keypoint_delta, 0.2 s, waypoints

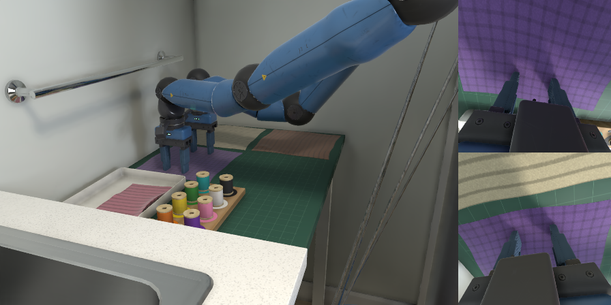R -100 423 1190, 0 100 0, 92 0 -40, 51. L -167 423 1039, -1 100 0, 92 1 -40, 51. Base. Camera 437, -1 35 94, 100 3 0

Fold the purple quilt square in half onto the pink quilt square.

R500502500504501498496501502 L500503500496501501504501498 B500500500
